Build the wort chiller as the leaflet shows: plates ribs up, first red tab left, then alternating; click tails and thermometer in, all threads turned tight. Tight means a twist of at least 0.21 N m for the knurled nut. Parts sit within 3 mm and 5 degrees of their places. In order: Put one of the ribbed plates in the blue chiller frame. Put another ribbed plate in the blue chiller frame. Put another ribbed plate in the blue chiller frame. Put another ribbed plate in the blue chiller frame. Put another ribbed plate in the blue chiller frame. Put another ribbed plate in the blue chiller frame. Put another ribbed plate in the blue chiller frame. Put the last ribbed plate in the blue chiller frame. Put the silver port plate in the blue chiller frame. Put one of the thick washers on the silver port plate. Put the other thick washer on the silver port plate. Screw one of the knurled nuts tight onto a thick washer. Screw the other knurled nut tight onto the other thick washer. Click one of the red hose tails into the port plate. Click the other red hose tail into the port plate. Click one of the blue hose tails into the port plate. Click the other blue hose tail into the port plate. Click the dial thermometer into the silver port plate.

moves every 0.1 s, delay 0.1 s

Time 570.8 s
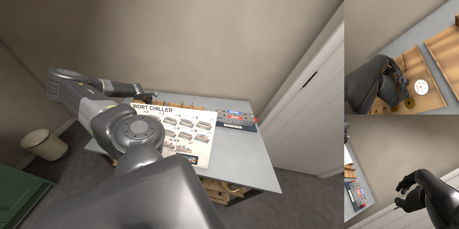C545 R610528270514574565459444572014t515532624i524561626m506562625r490540566l479539560e600539154 L456636412500600500488500401008t518470607i518438608m507455563r490458556l478459551e414545331 E567544

L576493504500510500500
L576494504500511500500
L575494504500510500500
L576494505500510500500
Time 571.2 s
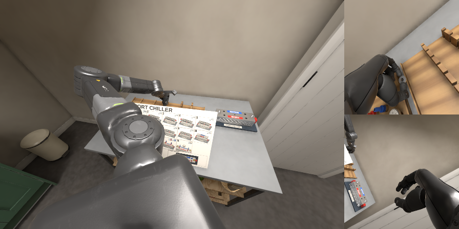C545 R609528270514574565459444572014t515532624i524561626m506562625r490540566l479539560e600539154 L486634414500600500473500404008t518470607i518438608m507455563r490457556l478458551e424548343 E567544

L575493503500510500500
L574493501501511500500
L575493496501511500500
L574493491500511500500
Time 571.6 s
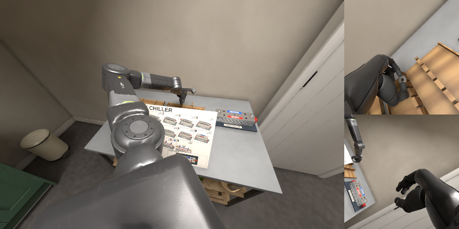C545 R609528270514574565459444572014t515532624i524561626m506561625r490540566l479539560e600539154 L516631415500600500460500408008t518470607i518438608m507455563r490457556l478458551e441552355 E567544

L574493485500511500500
L571493480500511500500e547505514
L570493476501511499500e548502511
L570492473501511499500
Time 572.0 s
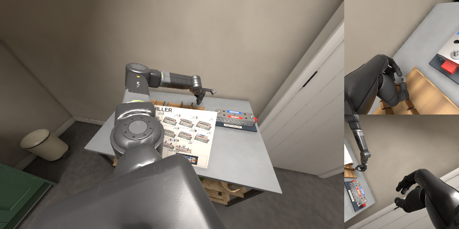C545 R610528270514574565460444572014t515532624i524561626m506561625r490540566l479539560e600539154 L546630409499600499446499416008t518470607i518438608m507455563r490457556l478458551e460555362 E567544

L569493472501511500500
L568493471500511500500
L568493471500511500500
L568493471500511500500e558502494
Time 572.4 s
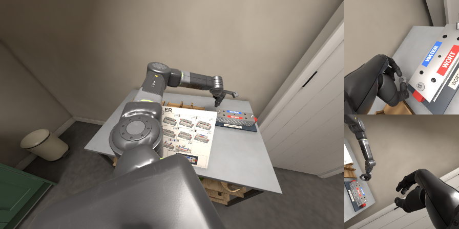C545 R609528270514574565460444572014t515532624i524561626m506562625r490540566l479539560e600539154 L574627398499600500434499425008t518470607i518438608m507455563r490457556l478458551e480556365 E567544

L569492471500511499500e559500489
L568492472500511499500
L567493471500511499500t499496497
L565497472501511500500
